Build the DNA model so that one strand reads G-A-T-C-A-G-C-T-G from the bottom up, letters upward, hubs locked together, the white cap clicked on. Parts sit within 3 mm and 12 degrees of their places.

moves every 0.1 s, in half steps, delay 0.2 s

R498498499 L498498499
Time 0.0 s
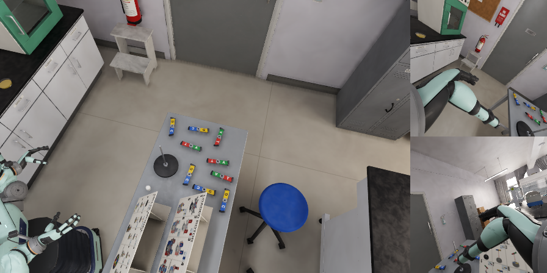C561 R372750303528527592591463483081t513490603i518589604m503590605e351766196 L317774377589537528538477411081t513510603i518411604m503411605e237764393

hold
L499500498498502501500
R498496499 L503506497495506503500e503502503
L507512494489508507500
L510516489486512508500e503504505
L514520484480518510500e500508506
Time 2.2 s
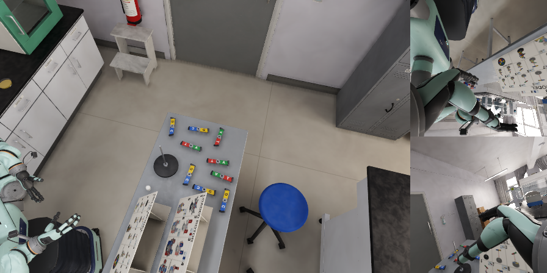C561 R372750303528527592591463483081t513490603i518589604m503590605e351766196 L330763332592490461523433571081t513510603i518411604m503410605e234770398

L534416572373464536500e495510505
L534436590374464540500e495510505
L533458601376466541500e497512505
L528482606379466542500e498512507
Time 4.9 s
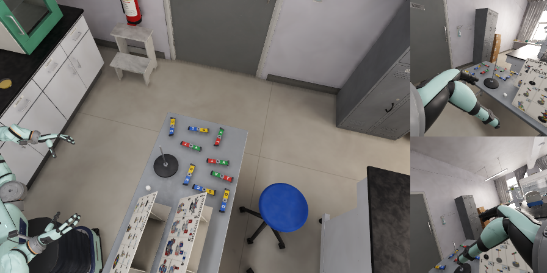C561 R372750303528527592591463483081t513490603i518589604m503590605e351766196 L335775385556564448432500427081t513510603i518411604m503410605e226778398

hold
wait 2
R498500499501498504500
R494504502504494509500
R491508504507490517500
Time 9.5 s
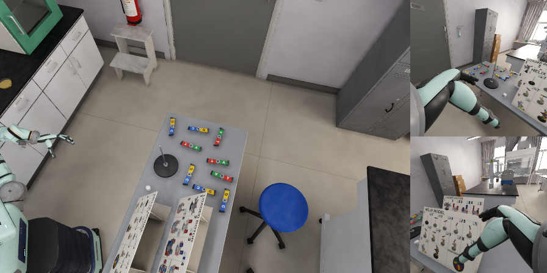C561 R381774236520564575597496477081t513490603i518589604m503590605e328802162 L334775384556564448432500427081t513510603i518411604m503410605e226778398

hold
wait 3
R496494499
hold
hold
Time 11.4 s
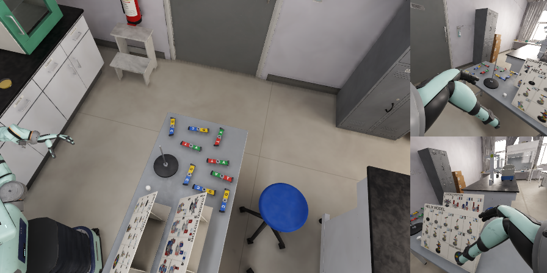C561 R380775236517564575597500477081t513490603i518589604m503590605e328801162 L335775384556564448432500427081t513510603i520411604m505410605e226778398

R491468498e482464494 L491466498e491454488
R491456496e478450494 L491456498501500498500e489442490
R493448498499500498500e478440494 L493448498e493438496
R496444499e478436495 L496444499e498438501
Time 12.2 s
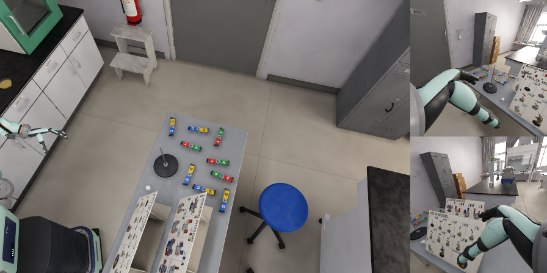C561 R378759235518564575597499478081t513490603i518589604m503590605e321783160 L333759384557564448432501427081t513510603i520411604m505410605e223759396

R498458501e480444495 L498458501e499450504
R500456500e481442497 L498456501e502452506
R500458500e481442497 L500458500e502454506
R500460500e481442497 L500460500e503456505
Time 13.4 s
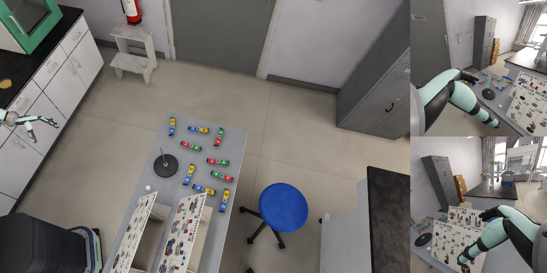C561 R380735236517564575597500478081t513490603i518589604m503590605e309746158 L334735384556565448432500427081t513510603i520411604m505410605e223729399

hold
hold
hold
B501502499
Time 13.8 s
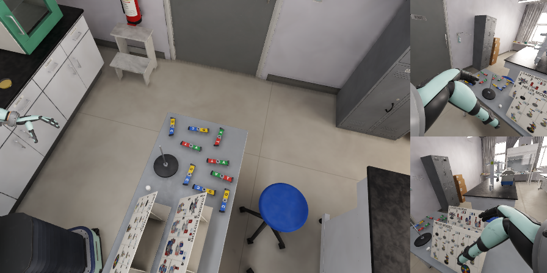C561 R380736236517564575597500478081t513490603i518589604m503590605e309746158 L335736385556565448432500427081t513510603i520411604m505410605e223729399

B505507495
B509513491
L503502510498500501500 B513520486
L501502512 B518526482
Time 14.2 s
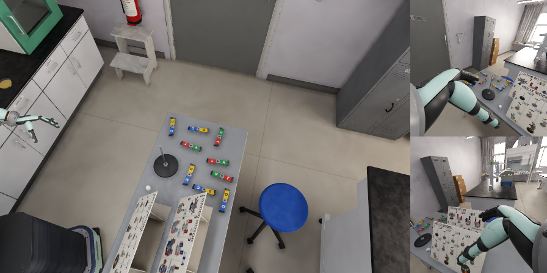C561 R380735235518564575597500477081t513490603i518589604m503590605e308746159 L336735385555565448431501428081t513510603i520411604m505410605e224729401

R501496510 B522531478
B525536475
B529541471
B532546468
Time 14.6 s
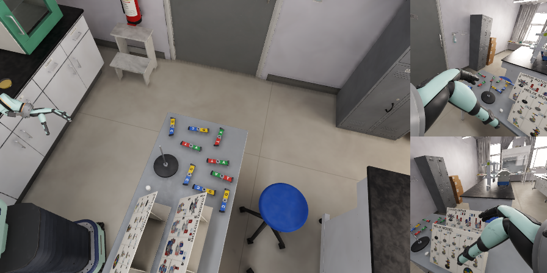C561 R382735243522564573596500471081t513490603i518589604m503590605e306745169 L347735395552564444427500432081t513510603i520411604m505410605e235729414

B535549466
B537552464
B539554462
B540556460
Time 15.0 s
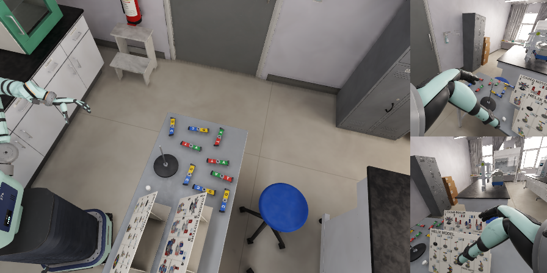C561 R386735254530564571592500461081t513490603i518589604m503590605e304746187 L366735408546565439420500440081t513510603i520411604m505410605e256729438

B541557460
B541557460
B541557460
B540556460
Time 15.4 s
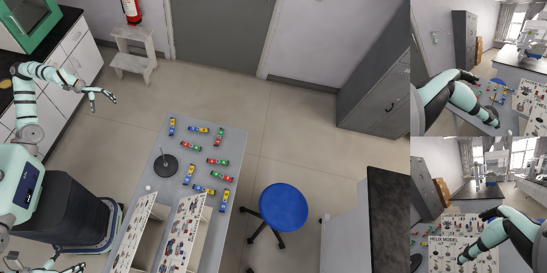C561 R393735267538564567587500450081t513490603i518589604m503590605e303746210 L392736422538564434414500450081t513510603i520411604m505410605e286729465

B539554462
B537551464
B535548466
B532545468
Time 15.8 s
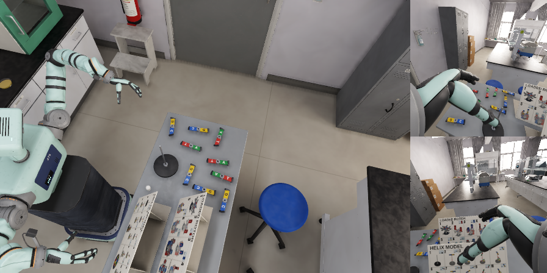C561 R401735278546564561580500440081t513490603i518589604m503590605e304746233 L419736433530564430408500460081t513510603i520411604m505410605e319729488

B528541471
B525536475
B522530479
B517525483
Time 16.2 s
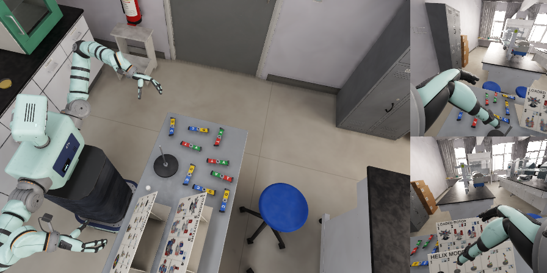C561 R409735286551564557574500433081t513490603i518589604m503590605e308746251 L441736439523564427405500469081t513510603i520411604m505410605e347729503

B513519487
B509513491
L493494496 B504506495
hold
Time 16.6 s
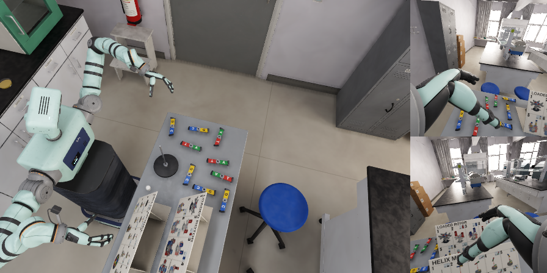C561 R413735290554564554571500430081t513490603i518589604m503590605e311746261 L453736441520564426403500474081t513510603i520411604m505410605e363729511

hold
hold
hold
hold
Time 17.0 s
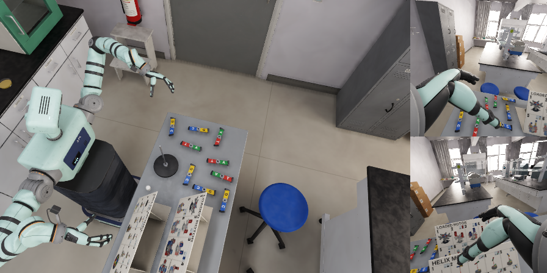C561 R412735290554564554571500429081t513490603i518589604m503590605e311746262 L452735440520564426403500475081t513510603i520411604m505410605e366729512

hold
hold
hold
hold
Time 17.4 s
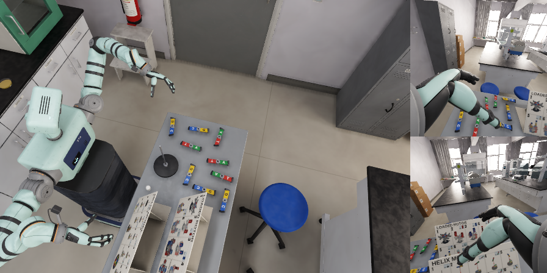C561 R413735290554564554571500429081t513490603i518589604m503590605e311746262 L453736440519564426403500475081t513510603i520411604m505410605e366729512

L498500499i500501501m500501500
L503512497500502500500t500494501i500509501m500506500
L508524492498504501500t500489501i500514501m500512500
L514542484498508499500t500488501m500512500
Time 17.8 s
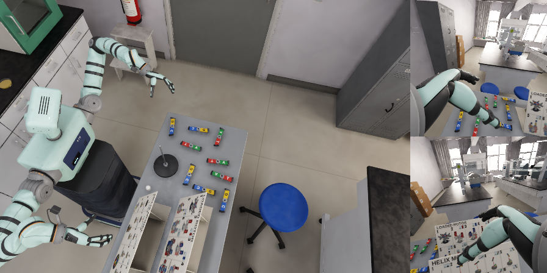C561 R412735290554564554571500429081t513490603i518589604m503590605e311746262 L453737440519565426403500475081t513510604i520413605m505412605e367729512

L519560476498510499500t500488500i500510499m500512500
L525576471496514499500t500488500i500511500m500512500
L529588468496518499500t500488500i500507500m500512500
L530592465496520499500t500494500i500505500m500505500
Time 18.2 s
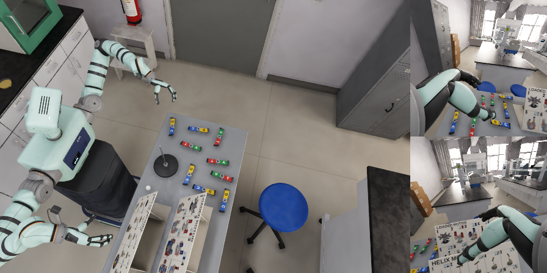C561 R412735290554564554571500429081t513490603i518589604m503590605e311746262 L457747435515563424402500481058t513497605i520427605m505425605e371733513

L530592463496520499500t500496500i500503500m500505500
L529592461496520499500t500498500m500502500
L529592459498520499500t501484497i500508499m500509498
L526592458498518501500t500499500i500501500m500501500
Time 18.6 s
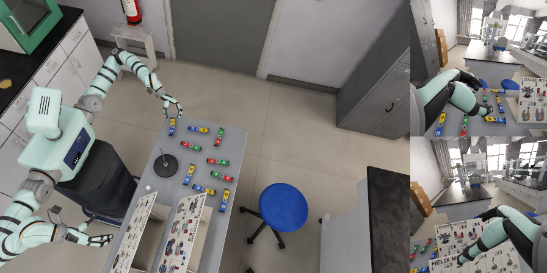C561 R413735290554564554571500429081t513490603i518589604m503590605e311746262 L464768427502560420400500497042t513488605i520434605m505434605e386750514

L526592458498518501500t501487498i500507499m500506499
L526590458499516498500t499506501i500497501m500497501
L526590458499516498500
L526590458502514499500
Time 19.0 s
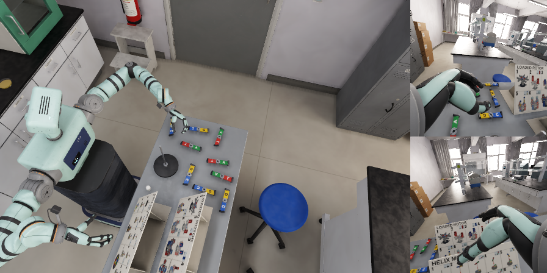C561 R412735290554564554571500429081t513490603i518589604m503590605e311746262 L470789417490559420401500512028t513479604i520439605m505439605e399770510

L529590459502512499500i500498500
L529590461502510499500m500499500
L530592463504510499500
L530590465503510497500
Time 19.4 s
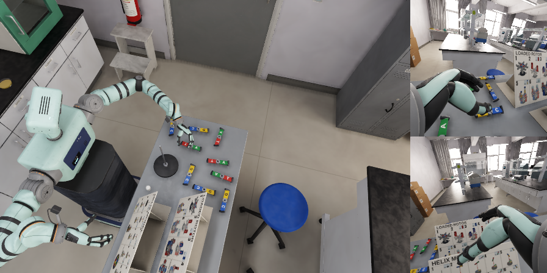C561 R412735290554564554571500429081t513490603i518589604m503590605e311746262 L476810408482560422403500523037t512485604i520435606m505436605e407788500

L531590467503508497500
L527584470504504499500
L524576473504504499500
L517560479
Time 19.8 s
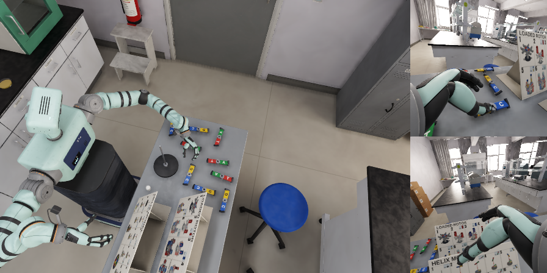C561 R412735290554564554571500429081t513490603i518589604m503590605e311746262 L483831400476562425405500530038t512486605i520435606m505435605e412802486

L508544483501500498500
L502528491
L499516496
L498508499
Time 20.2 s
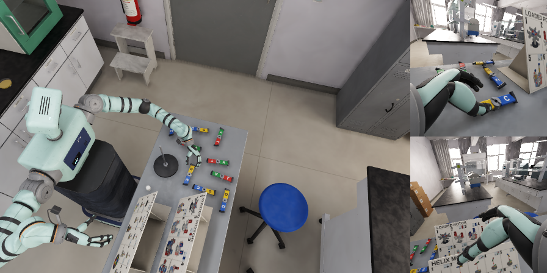C561 R412735290554564554571500429081t513490603i518589604m503590605e311746262 L486844395475563426405500533038t512486605i520435606m505435605e413809475

L498502499500500500500
hold
hold
L499498502
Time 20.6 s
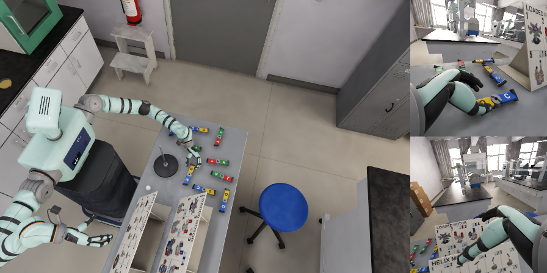C561 R412735290554564554571500429081t513490603i518589604m503590605e311746262 L486846394475563426405500532038t512486605i520435606m505435605e413811473

hold
L498498501
L494502491
L489510482
L487518474
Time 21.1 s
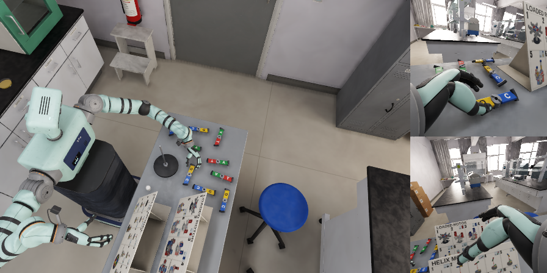C561 R412735290554564554571500429081t513490603i518589604m503590605e311746262 L486847394475563426405500532038t512486605i520435606m505435605e413811473

L485524469t500497500i500503500m500503500
L486522471t500495500i500506500m500505500
L490518478t500495500m500505500
L493510487t500495500i500506500m500505500
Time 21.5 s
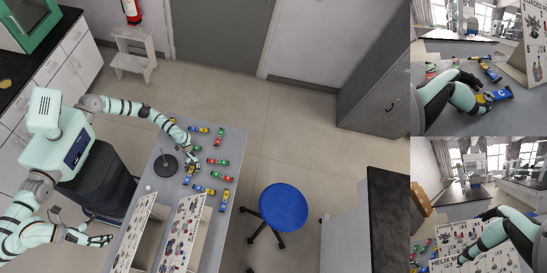C561 R412735290554564554571500429081t513490603i518589604m503590605e311746262 L483851387475563426405500532036t512485605i520436606m505436605e412813470

L494502493t500496500i500506500m500505500
L497500497t500496500i500506500m500505500
Lt500496500i500506500m500505500
Lt500501500m500501500
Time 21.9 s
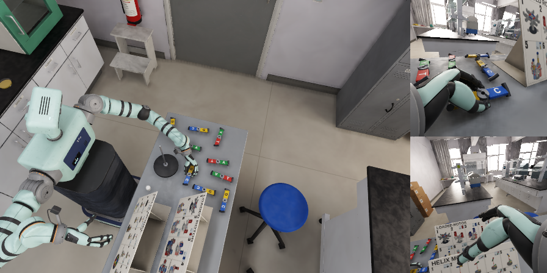C561 R412735290554564554571500429081t513490603i518589604m503590605e311746262 L482854384475563426405500532024t513479605i520444606m505443605e412815467

Lt500496499i500502499m500501499
Lt501491497i499503498m500503498
Lt501488497i499503498
Lt501492498
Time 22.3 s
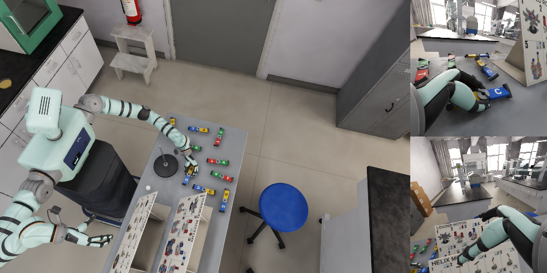C561 R412735290554564554571500429081t513490603i518589604m503590605e311746262 L482854384475563426405500532022t513480605i520446606m505444605e412815467

Li500504499
L499496502m500504499
L499496504
hold
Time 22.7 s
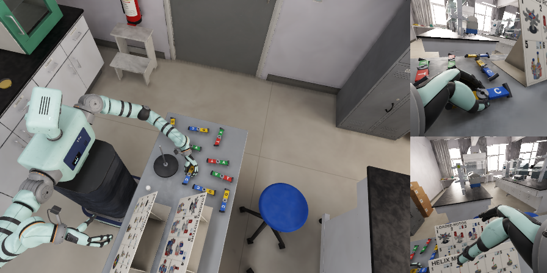C561 R412735290554564554571500429081t513490603i518589604m503590605e311746262 L482854384475563426405500532020t513478604i520446605m506444605e412815467

hold
hold
L498484501
L497468503
L496452509
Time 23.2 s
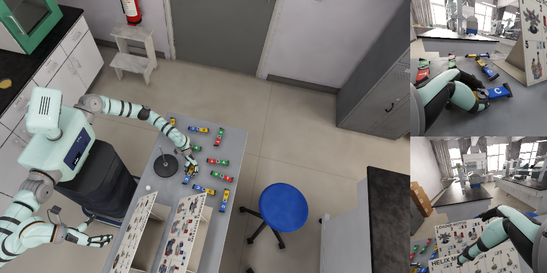C561 R412735290554564554571500429081t513490603i518589604m503590605e311746262 L482854385475563426405500532020t513478604i520446605m506444605e412814467

L494438518498496501500
L491424529498494501500t500492499
L489414538498492501500t500491498i499504499m499505498e503452559
L488410542498490501500t501490498i499505499e500446562
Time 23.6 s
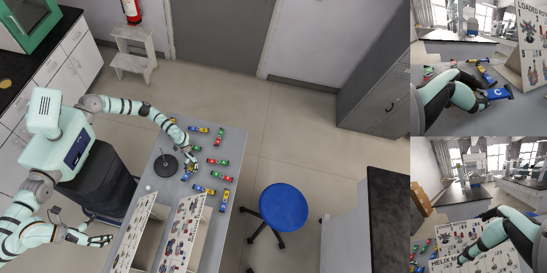C561 R412736290554564554571500429081t513490603i518589604m503590605e311746262 L482843387477563426405500530019t513477604i520447605m506445605e413808476

L485408543498488501500
L480408542498486501500
L478408541500484500500
L476408542502482501500
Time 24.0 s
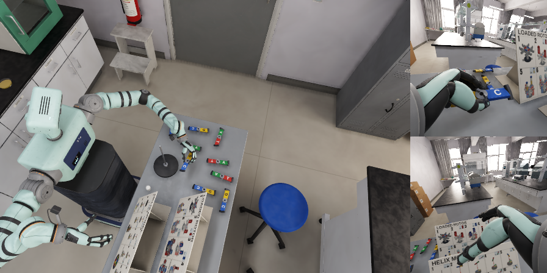C561 R412735290554564554571500429081t513490603i518589604m503590605e311746262 L480826395482562424403500523018t513477604i520447605m505445605e412799487

L476408542502480501500
L480408542504476499500
L484408541506476500500
L486408541506476500500
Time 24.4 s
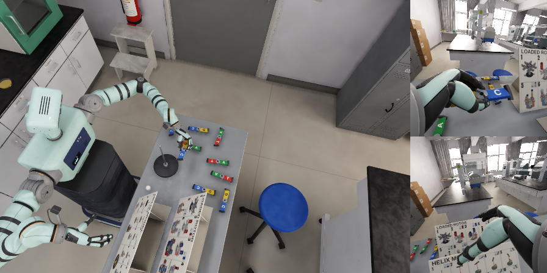C561 R412735290554564554571500429081t513490603i518589604m503590605e311746262 L475806404493563423400500509018t513477604i520447605m505445605e409786498

L490410540506476500500
L493420535504480501500
L494434531504486501500
L495450522504490501500
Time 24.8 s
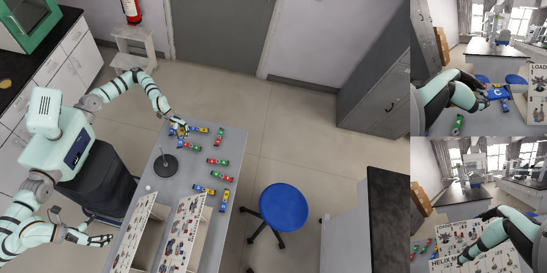C561 R412735290554564554571500429081t513490603i518589604m503590605e311746262 L473787413508567426401500490018t513477604i520447605m505445605e405773505

L496464516502494501500
L496480509500496500500
hold
hold
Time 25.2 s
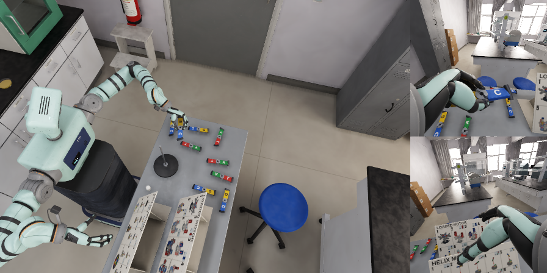C561 R412735290554564554571500429081t513490603i518589604m503590605e311746262 L472777418513569429402500481018t513477604i520447605m505445605e404765506

hold
hold
hold
L498498501
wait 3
B496498500
B486491500
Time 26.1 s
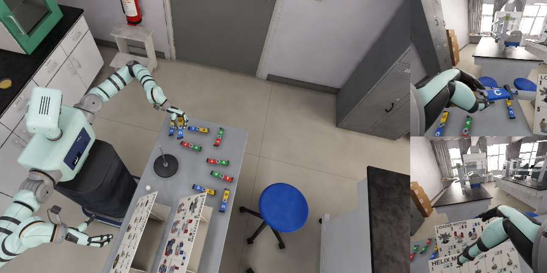C561 R412735290554564554571500429081t513490603i518589604m503590605e311746262 L472776419514569429402500481018t513477604i520447605m505445605e403764506

B474482500
B464476500
B459473500
Lt500491498 B462474501
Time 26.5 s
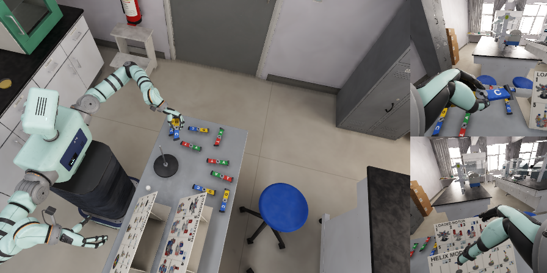C561 R405736288554565554571500429081t513490603i518589604m503590605e304747260 L465777417514568428402499481018t513477604i520447605m505445605e396764504

B471480501
B484490500
hold
hold
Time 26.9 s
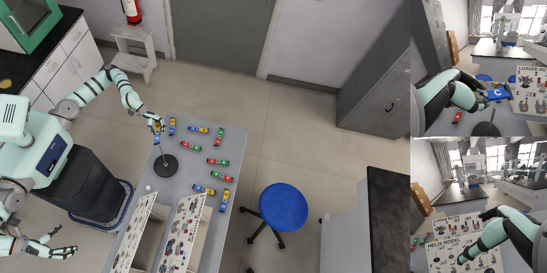C561 R383735280555563555571500429081t513490603i518589604m503590605e286746254 L444775409515569429402501480018t512477604i520447605m505445605e378764498

hold
hold
L484488494
hold
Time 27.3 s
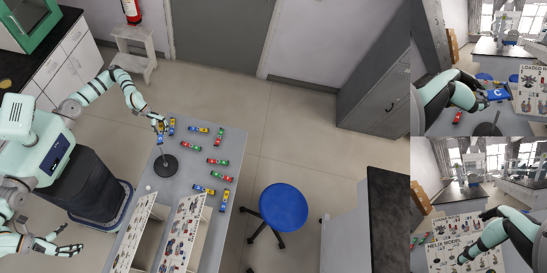C561 R388736282554565554571500429081t513490603i518589604m503590605e285745254 L448777411514568428402499480018t512477604i520447605m505445605e377765498

hold
hold
hold
L499500502
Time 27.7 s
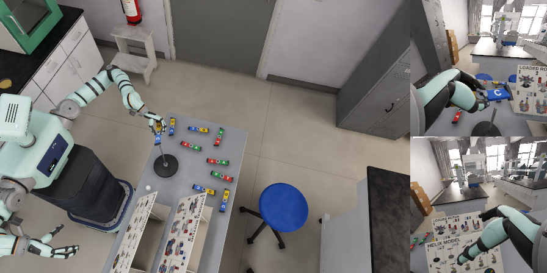C561 R386735281554564554571500429081t513490603i518589604m503590605e285746253 L446776410514569429402500480018t512477604i520447605m505445605e377764498

L496506499
L497514495
L498520494
L501520496
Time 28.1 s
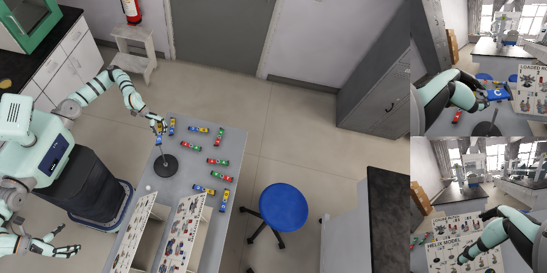C561 R386735282554564554571500429081t513490603i518589604m503590605e285746253 L446778410514568429402500480018t512477604i520447605m505445605e377765498

L501516498
L499510498
L498504499
L498500501
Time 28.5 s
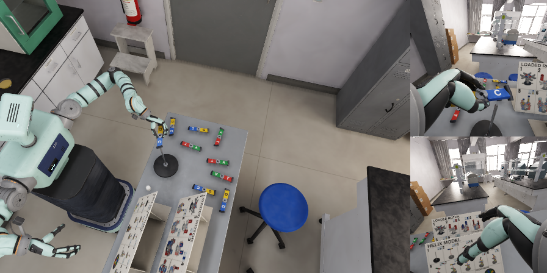C561 R387735281554564554571500429081t513490603i518589604m503590605e285746254 L447783409514569429402500481018t512477604i520447605m505445605e378768497

L498498501
L498498501
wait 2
L496496491500498500500m501505499
L494496479
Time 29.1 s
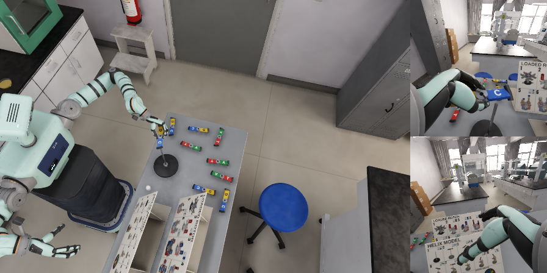C561 R386735281554564554571500429081t513490603i518589604m503590605e285746254 L447783408514569429402500480018t512477604i520447605m505445605e378769497

L495500466499496498500t502490498
L496502462498492499500
L494506469498494499500
L494510479499496498500
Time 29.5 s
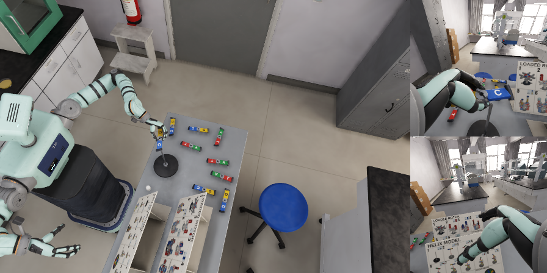C561 R386735282554564554571500429081t513490603i518589604m503590605e285746254 L447783404516568429402500479018t512477604i520447605m506445605e381770494

L496510491
L498506499
L498506501
L498506501
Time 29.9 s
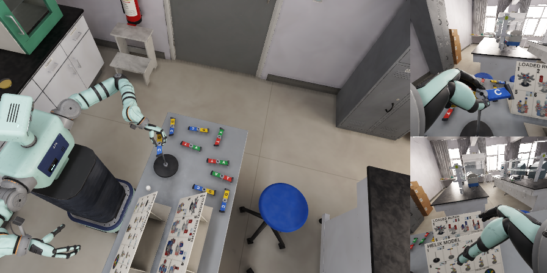C561 R387736281554564554571500429081t513490603i518589604m503590605e285746253 L446786399519568429403501475018t513477605i520447605m506445605e385774491

L498508501
L496506501
L496502501
hold
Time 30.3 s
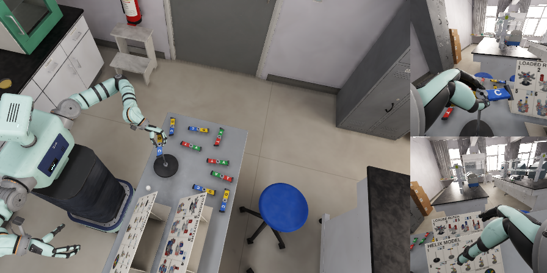C561 R386735281554564554571500429081t513490603i518589604m503590605e285746253 L446788399519568429403501475018t513477605i520447605m506445605e385775491

L498498501
hold
L498500501
L498512501
L498528501
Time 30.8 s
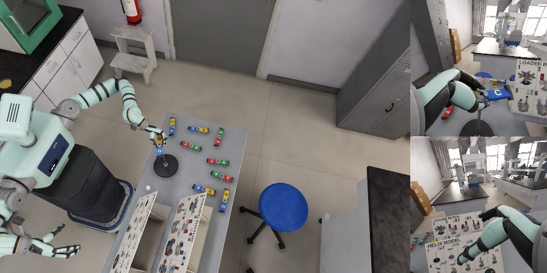C561 R386735281554564554571500429081t513490603i518589604m503590605e285746253 L446788399519568429403501475018t513477605i520447605m506445605e385775491

L498550501
L496568501
L496582501
L498592501
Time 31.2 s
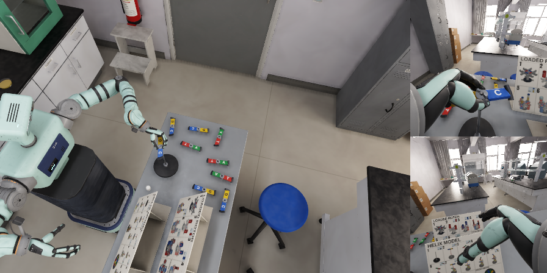C561 R386735281554564554571500429081t513490603i518589604m503590605e285746253 L446795399519568429403501475018t513477604i520447605m506445605e384779491

L498596501
L496596501e483558490
L496596501e482556488
L498594501e482556486
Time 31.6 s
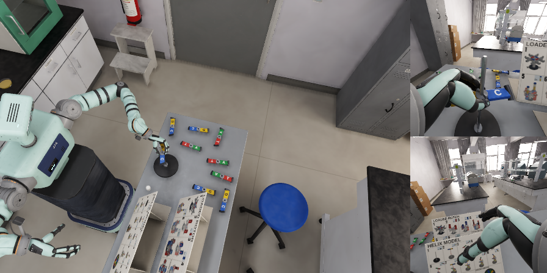C561 R386735281554564554571500429081t513490603i518589604m503590605e285746253 L446815399519568429403501475018t513477605i520447605m506445605e380792490

L498586501e481552484
L496574499e483544484
L496556501
L498538501
